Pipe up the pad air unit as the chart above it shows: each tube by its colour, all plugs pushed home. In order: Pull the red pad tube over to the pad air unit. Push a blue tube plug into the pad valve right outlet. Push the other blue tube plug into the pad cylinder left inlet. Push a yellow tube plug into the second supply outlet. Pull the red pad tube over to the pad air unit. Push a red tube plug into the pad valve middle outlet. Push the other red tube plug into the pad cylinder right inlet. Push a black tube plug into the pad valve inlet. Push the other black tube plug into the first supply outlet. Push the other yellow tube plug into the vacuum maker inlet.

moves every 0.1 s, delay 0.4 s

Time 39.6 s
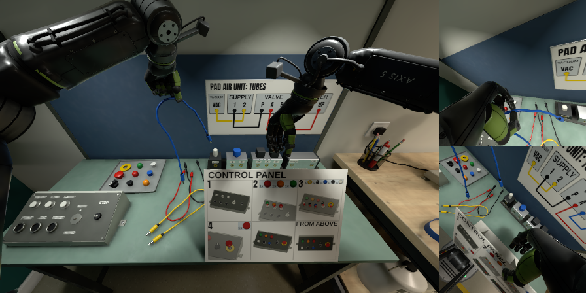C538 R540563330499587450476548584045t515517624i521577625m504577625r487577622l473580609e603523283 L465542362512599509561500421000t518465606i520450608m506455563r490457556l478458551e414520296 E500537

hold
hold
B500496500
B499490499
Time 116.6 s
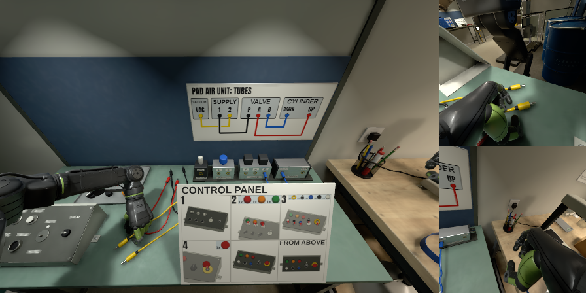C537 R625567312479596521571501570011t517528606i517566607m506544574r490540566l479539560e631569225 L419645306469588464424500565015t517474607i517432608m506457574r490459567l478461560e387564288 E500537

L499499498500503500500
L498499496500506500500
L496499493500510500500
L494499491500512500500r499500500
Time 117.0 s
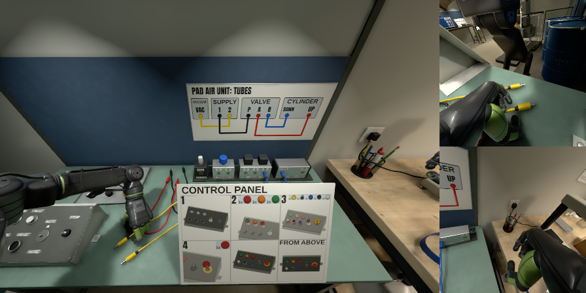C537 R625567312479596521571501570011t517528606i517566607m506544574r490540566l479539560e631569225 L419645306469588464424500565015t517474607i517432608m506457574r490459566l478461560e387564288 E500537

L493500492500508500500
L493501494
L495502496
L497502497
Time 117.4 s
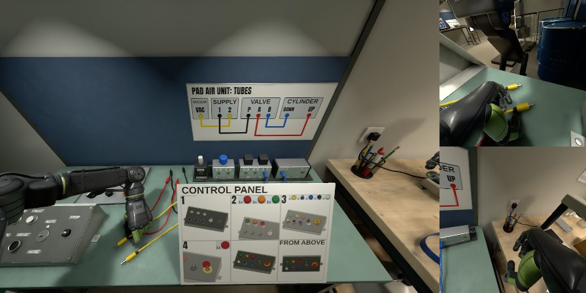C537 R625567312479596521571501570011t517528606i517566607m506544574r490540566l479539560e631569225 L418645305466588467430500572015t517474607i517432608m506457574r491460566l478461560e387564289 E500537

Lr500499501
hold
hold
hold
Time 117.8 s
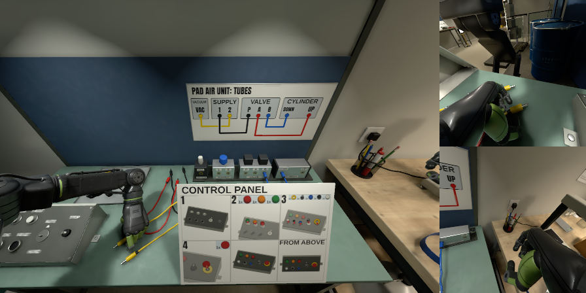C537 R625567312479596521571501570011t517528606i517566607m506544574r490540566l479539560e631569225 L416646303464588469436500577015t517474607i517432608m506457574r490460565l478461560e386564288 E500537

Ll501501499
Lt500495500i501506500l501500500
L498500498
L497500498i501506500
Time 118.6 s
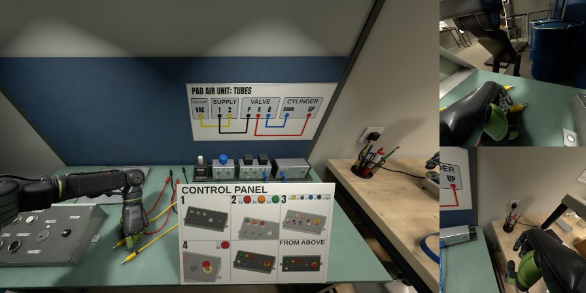C537 R625567312479596521571501570011t517528606i517566607m506544574r490540566l479539560e631569225 L415646302464588469436500576009t517471607i518436608m506457574r490460566l479461560e386564287 E500537

Lt501492496i502509495m500500499r500500499l500500498
Lt502484492i504516490m500500497r500500497
Lt503479487i505521485l500500497
Li505520486m500500497r500500497
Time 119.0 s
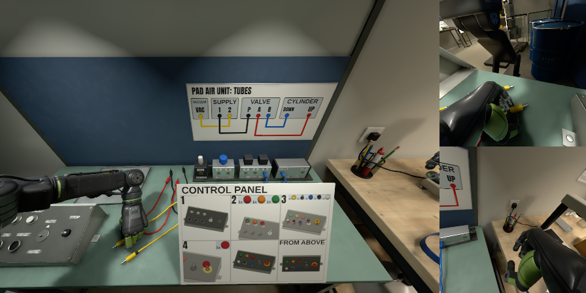C537 R625567312479596521571501570011t517528606i517566607m506544574r490540566l479539560e631569225 L415646302464588469436500576004t517469607i518442609m506457574r490459566l479461560e385564287 E500537

Lm500500497r500500497l501499497
Lm500500497r500500497
L499495499t503479487i505521485m500500497r500500497l501499498
L500487500m500500497r500499497l500500498
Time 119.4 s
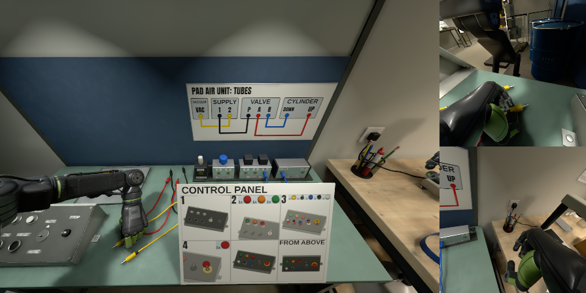C537 R625567312479596521571501570011t517528606i517566607m506544574r490540566l479539560e631569225 L415646302464588469436500576002t518467606i519444608m506457572r490460564l479461558e386564287 E500537

L501474502501504501500
L503460504502511502500m500500497r500499497l500500498
L506451508503519502500e505474505
L508446512504525502500e510472510
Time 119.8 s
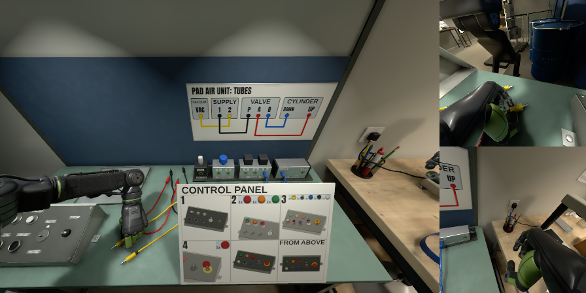C537 R625567312479596521571501570011t517528606i517566607m506544574r490540566l479539560e631569225 L415645302463588469436500576001t518466606i518443608m506456568r490460560l479459555e385564287 E500537

L509446513504528503500t502479487m500499498r500499499l500499498e512473510
L509445514504530502500e514467509
L510450510504529501500e516460506
L513456502505528501500e515459502
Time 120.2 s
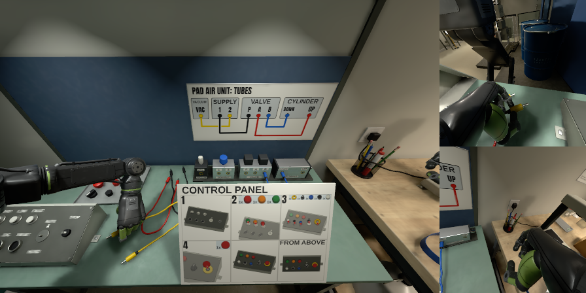C537 R625567312479596521571500570011t517528606i517566607m506544574r490540566l479539560e632568225 L417629305458588478449497586001t518466606i518443608m507456565r490459557l479459553e385556287 E500537

L518467489504522501500e512467499
L525480476502511500500e513479502
L531491466500505500500e514488506
L534497460500504500500e518491510
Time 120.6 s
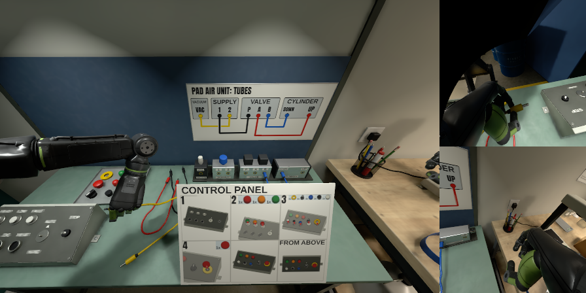C537 R625567312479596520571501570011t517528606i517566607m506544574r490540566l479539560e631569225 L421606312452587505491489599002t518466606i518443609m507455563r490458556l478458551e391541290 E500537

L533500463501505500500e522492513
L527500476501507500500e524494514
L514501498501508501500e517497510
L497501522501506501500e507500504
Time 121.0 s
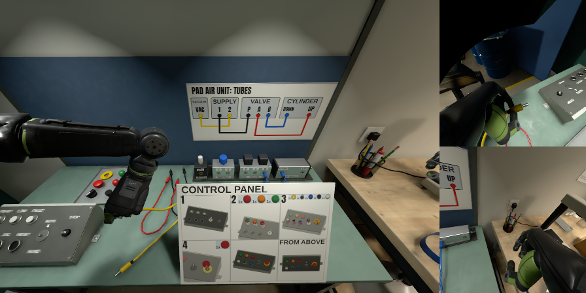C537 R625567312479596521571501570011t517528606i517566607m506544574r490540566l479539560e631568225 L432596304453586520513485598002t518466606i518443609m507455563r490458556l478458551e396530291 E500537

L484500538501504501500e500494497
L476500546501504501500e497495496
L473499548501504501500e495501497
L473499547501503501500e495505499
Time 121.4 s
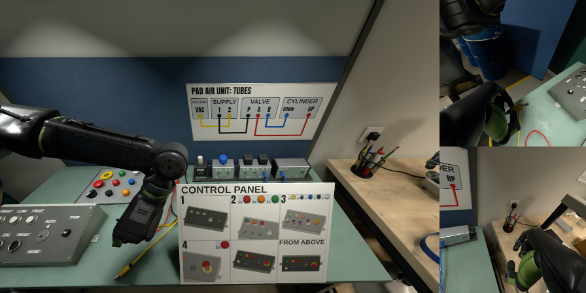C537 R624567312479596521571501570011t517528606i517566607m506544574r490540566l479539560e631568225 L443596295454585526524483596002t518466606i518443609m507455563r490458556l478458551e405527296 E500537

L477499539501503501500e497505501
L483499527
L490499515502501501500
hold
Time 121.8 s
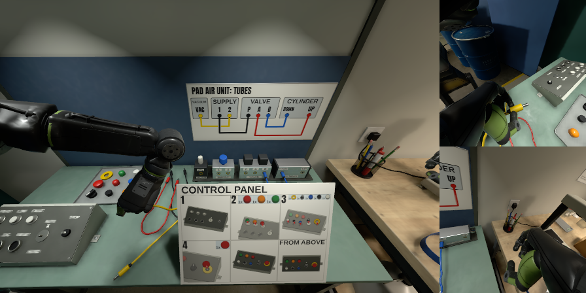C537 R624567312479596521571501570011t517528606i517566607m506544574r490540566l479539560e631568225 L434596314455584530530483594002t518466606i518443609m507455563r490458556l478458551e404526295 E500537

hold
hold
hold
hold
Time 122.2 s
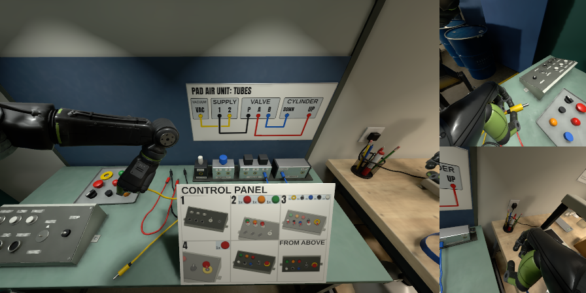C537 R625567311479596521571501570011t517528606i517566607m506544574r490540566l479539560e631569225 L427596327454583532533482593002t518466606i518443609m507455563r490458556l478458551e403528295 E500537

hold
B500500497
B500500488
B500500474
B500500461
B499501449
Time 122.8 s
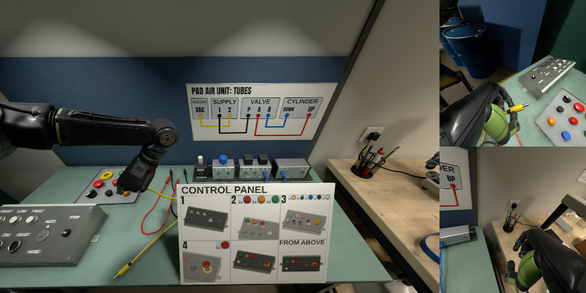C537 R625567312479596521571501570011t517528606i517566607m506544574r490540566l479539560e631569225 L427596327454583533533482593002t518466606i518443609m507455563r490458556l478458551e403528295 E500537

B499501440
B499500433
B499500428
B499501427
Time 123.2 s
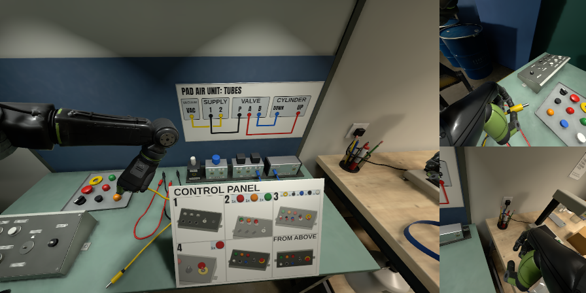C537 R625567311479596520571501570011t517528606i517566607m506544574r490540566l479539560e631569225 L427596327454583533533482593002t518466606i518443609m507455563r490458556l478458551e404528295 E500537

B500501427
L498500499 B500500431
B499500436
B499500446
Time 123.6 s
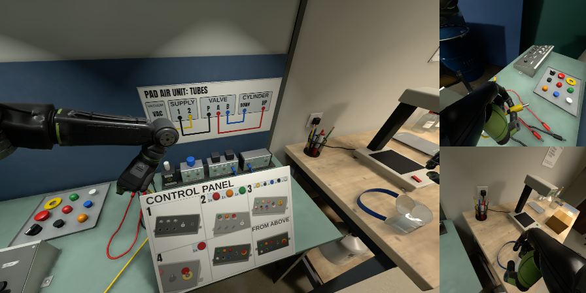C537 R625567311479596521571501570011t517528606i517566607m506544574r490540566l479539560e631569225 L427596327454583533533482593002t518466606i518443609m507455563r490458556l478458551e403528295 E500537

B500500455
B500500466
B500501480
hold
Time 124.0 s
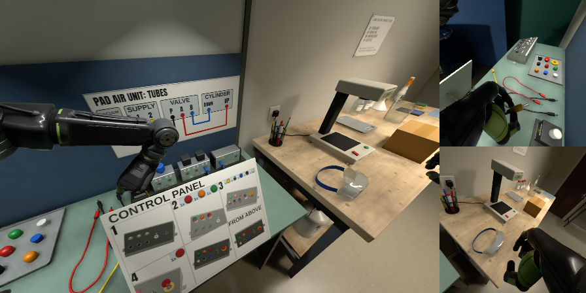C537 R624567311479596521571501570011t517528606i517566607m506544574r490540566l479539560e631569225 L427597327454583533533482593002t517466606i518443609m507455563r490458556l478458551e403528295 E500537

hold
hold
hold
hold
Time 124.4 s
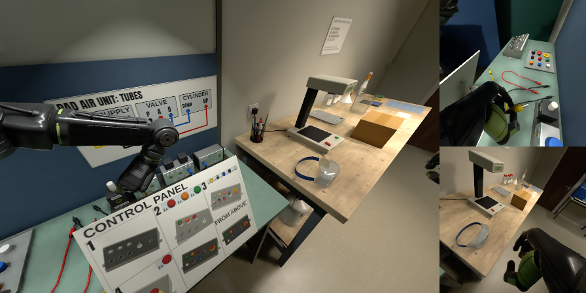C537 R624567312479595521571501570011t517528606i517566607m506544574r490540566l479539560e631569225 L427596327454582533533482593002t517466606i518443609m507455563r490458556l478458551e403528295 E500537

hold
hold
hold
E512505
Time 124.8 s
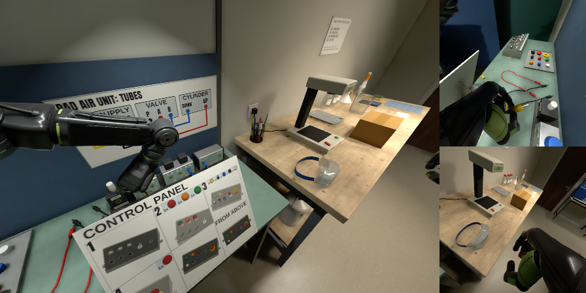C537 R625567312479596521571501570011t517528606i517566607m506544574r490540566l479539560e631569225 L427597327454583533533482593002t517466606i518443609m507455563r490458556l478458551e404528295 E500537

E539515
E572527
E598537
E608541
E597537
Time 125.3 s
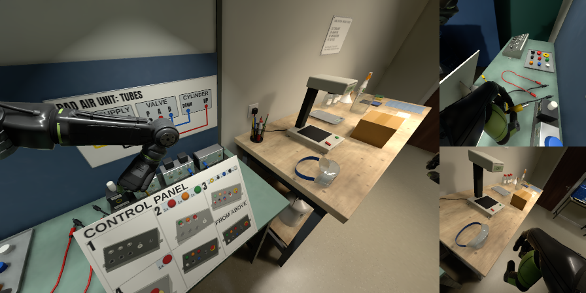C538 R625567310479596521572501570011t517528606i517566607m506544574r490540566l479539560e631568224 L428596328454583533534482592002t517466606i518443609m507455563r490458556l478458551e404528296 E501537

E566526
hold
hold
hold
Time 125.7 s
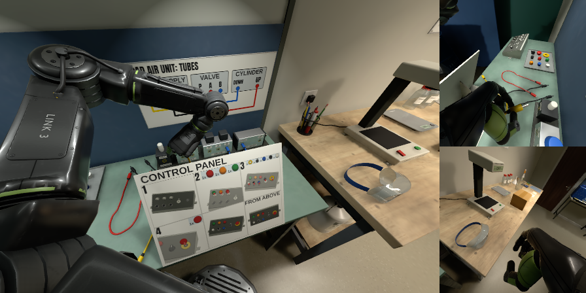C546 R646564261488596527592501540011t517528606i517566607m506544574r490540566l479539560e621566178 L468593348469583547565482574002t517466607i518443609m507455563r490458556l478458551e434525327 E522545

hold
hold
hold
hold
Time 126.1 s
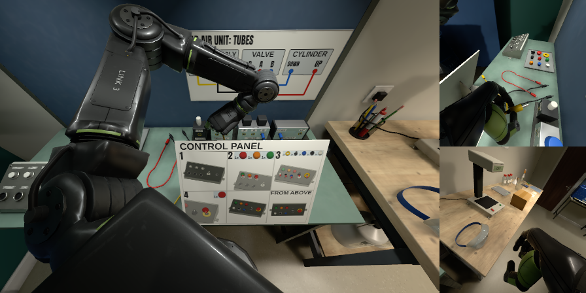C551 R650563228494596529598501518011t517528606i517566607m506544574r490540566l479539560e606564153 L495592352480583553580482558002t517466607i518443609m507455563r490458556l478458551e458523340 E535550

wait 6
Lt504479486r499499499
hold
hold
hold
hold
hold
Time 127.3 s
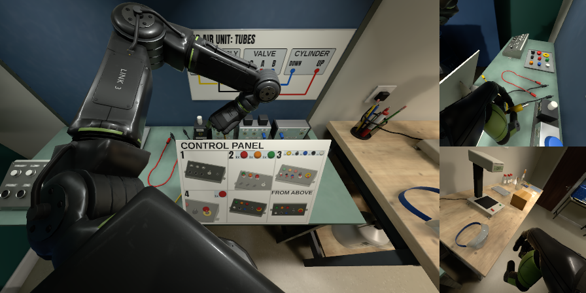C551 R650562228494596529598501518011t517528606i517566607m506544574r490540566l479539560e606564153 L496592352481583553580482557002t517466606i518443609m507455563r490457556l478458551e458523340 E535550

hold
hold
hold
hold
hold
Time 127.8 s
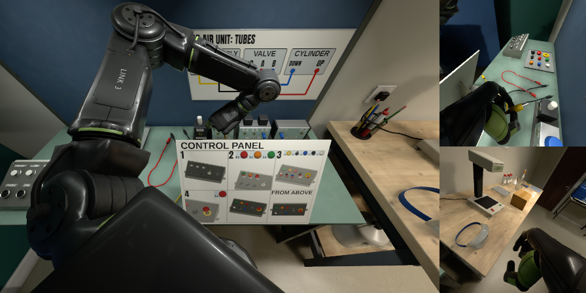C551 R650562228494596529598501518011t517528606i517566607m506544574r490540566l479539560e606564153 L496592352481583553580482557002t518466606i518443609m507455563r490457556l478458551e458523340 E535550

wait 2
L501506501500503501500
L504514503500507502500
L509526506499515504500
L514537509498523506500
L515544511494526506500e525521503
L514547511491527505500e521521502
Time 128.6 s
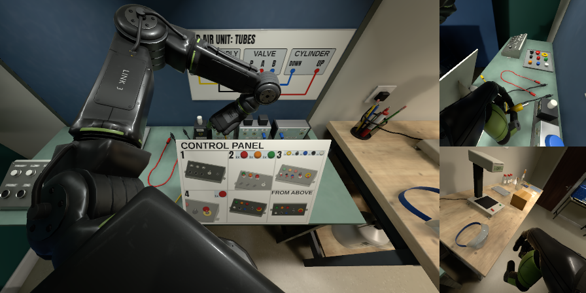C551 R650562228494596529598501518011t517528606i517566607m506544574r490540566l479539560e606564153 L497594353481582554582483555002t518466606i518443609m507455563r490457556l478458551e459524340 E535550

L511548509492526505500
L508544506495522505500
L504533503498513503500
L501523501
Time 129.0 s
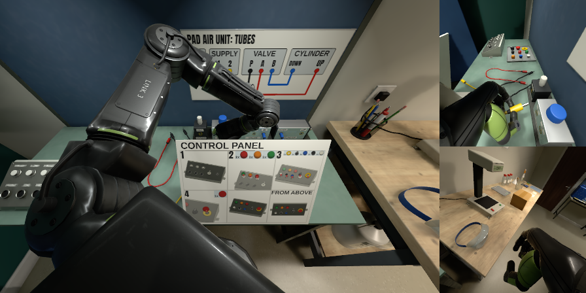C551 R650563228494596529598501518011t517528606i517566607m506544574r490540566l479539560e606564153 L503611357492585553597493525002t518466606i518443609m507455563r490457556l478458551e468531341 E535550

L500511500
hold
hold
hold
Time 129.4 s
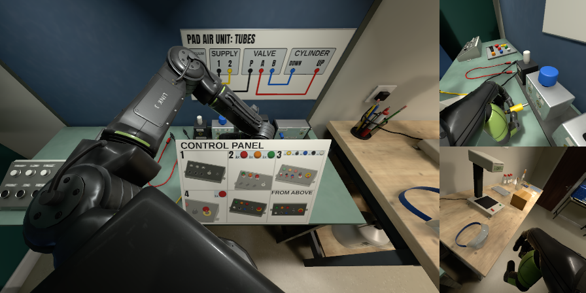C551 R650562228494596529598501518011t517528606i517566607m506544574r490540566l479539560e606564153 L507628359500588548600501499002t518466606i518443609m507455563r490457556l478458551e475541342 E535550

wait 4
L498500504499500500500
L499500509498499500500
L499500511497499500500
L499500510497499500500
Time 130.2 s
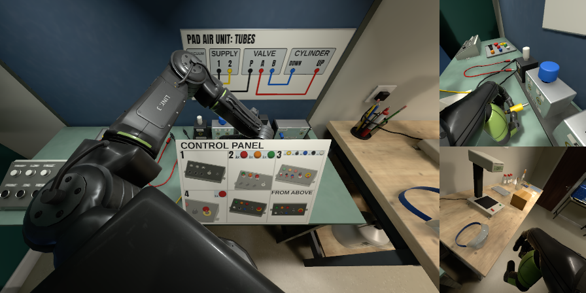C551 R650562228494596529598501518011t517528606i517566607m506544574r490540566l479539560e606564153 L507630359500588548600500499002t518466606i518443609m507455563r490457556l478458551e476543342 E535550

L499500508
L499500507
L499499506
L499499506
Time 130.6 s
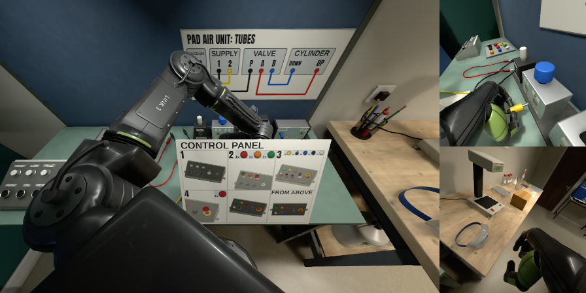C551 R650562228494596529598501518011t517528606i517566607m506544574r490540566l479539560e606564153 L507630362500589545600500500002t518466606i518443609m507455563r490457556l478458551e475544342 E535550

hold
hold
hold
L498499502498499499500
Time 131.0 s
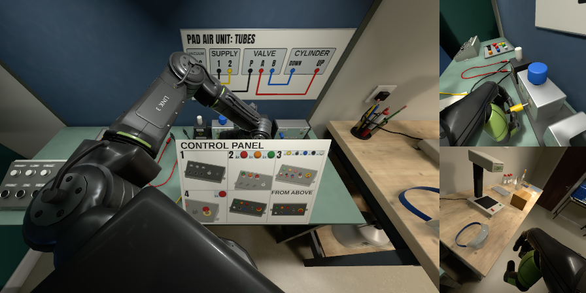C551 R650562228494596529598501518011t517528606i517566607m506544574r490540566l479539560e606564153 L507631366499590544600501501002t518466606i518443609m507455563r490457556l478458551e474544343 E535550

L499498503497499499500
L499498506498499500500
L499499508
L499500510
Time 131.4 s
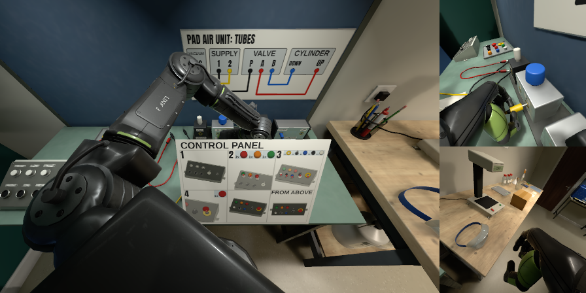C551 R650562228494596529598501518011t517528606i517566607m506544574r490540566l479539560e606564153 L507631367499590544600501501002t518466606i518443609m507455563r490457556l478458551e474544343 E535550

L498500510
L498499510
L499499510
L499500510
